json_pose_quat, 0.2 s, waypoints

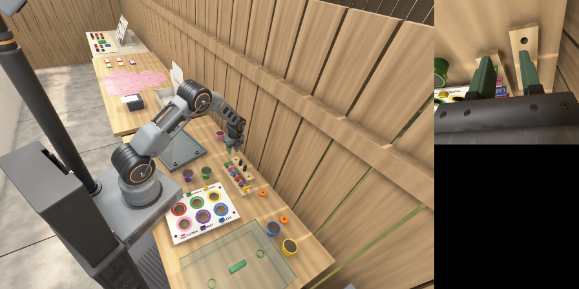R 566 -107 901, 0 0 -100, 89 -47 0, 34. Base. Camera -181 -493 1691, 62 41 -67, 59 -80 6
{"arm": {"position": [0.566, -0.107, 0.901], "rotation": [0.001, -0.856, -0.517, 0.000], "gripper": 0.034}, "base": [0.000, 0.000, 0.000]}

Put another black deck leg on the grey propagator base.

{"arm": {"position": [0.568, -0.170, 0.883], "rotation": [-0.001, -0.856, -0.517, -0.001]}}
